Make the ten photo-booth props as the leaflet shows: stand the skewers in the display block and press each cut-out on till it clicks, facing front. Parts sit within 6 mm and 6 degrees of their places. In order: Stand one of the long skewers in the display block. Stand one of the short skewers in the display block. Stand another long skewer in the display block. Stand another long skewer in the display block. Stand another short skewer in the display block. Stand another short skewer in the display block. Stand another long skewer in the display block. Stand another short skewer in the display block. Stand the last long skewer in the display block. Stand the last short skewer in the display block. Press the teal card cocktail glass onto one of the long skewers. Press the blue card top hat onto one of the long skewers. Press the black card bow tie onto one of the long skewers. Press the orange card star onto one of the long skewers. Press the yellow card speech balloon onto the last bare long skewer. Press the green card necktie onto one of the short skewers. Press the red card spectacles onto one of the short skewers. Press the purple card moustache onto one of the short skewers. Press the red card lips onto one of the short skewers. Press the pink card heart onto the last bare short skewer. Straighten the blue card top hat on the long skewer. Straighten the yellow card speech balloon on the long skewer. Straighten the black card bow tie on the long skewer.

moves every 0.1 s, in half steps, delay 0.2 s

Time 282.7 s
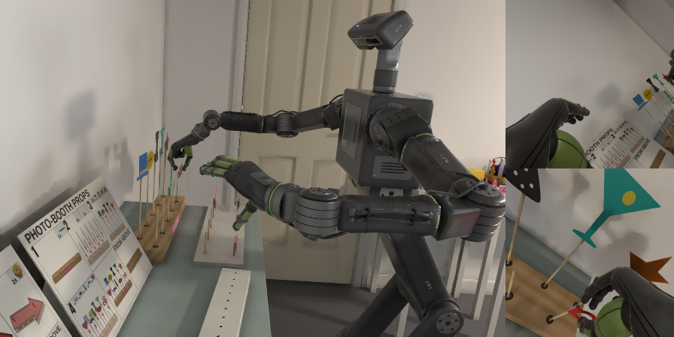C514 R437604663495600501400495502017t515531624i524563625m506562625r490540562l478540556e539558677 L492563454443562554545579458096t515512623i521394624m504394625r487393622l472396602e601554433

R520460504r500500502
R537468506r500500502l500500501
R554490509
R569508510
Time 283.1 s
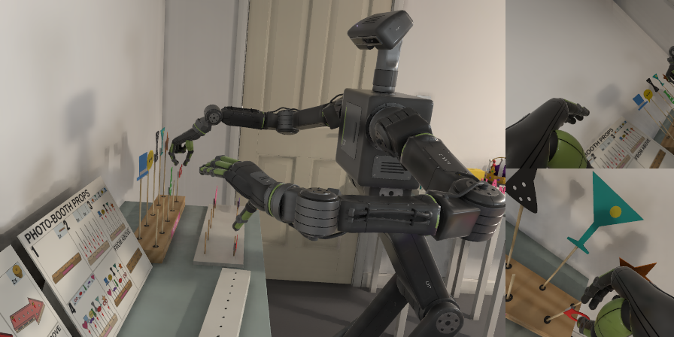C514 R439598663495600501400495502017t515531624i524563625m506562625r490540565l478539559e540555680 L492563454443562554545579458096t515512623i521394624m504394625r487393622l472396602e601554433

R584522513500498500500
R593532513
R595536513
R593538513497498501500
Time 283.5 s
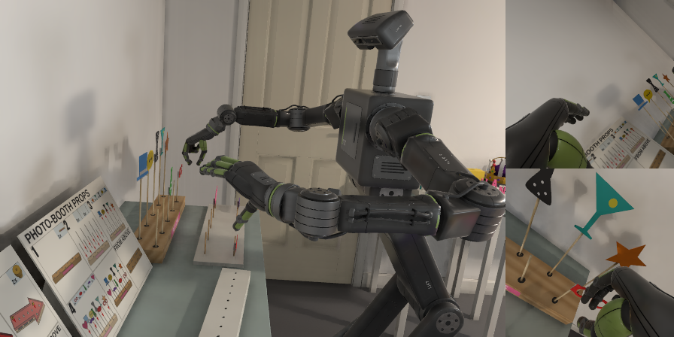C514 R453599665495600502400494501017t515531624i524563625m506562625r490540566l479539560e553553688 L492563454443562554545579458096t515512623i521394624m504394625r487393622l472396602e601554433

R591540513
R591542513
R589544512
R586546512500498500500
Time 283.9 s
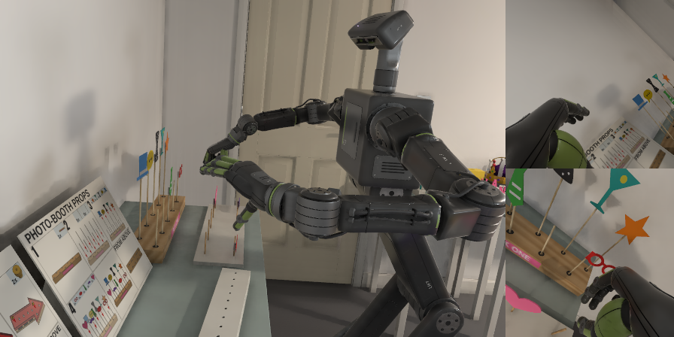C514 R473608668494600501400494500017t515530624i524563625m506562625r490540566l479539560e570544696 L492563454443562554545579458096t515512623i521394624m504394625r487393622l472396602e601554433

R576544511
R563540509
R543532505
R524522502498500499500
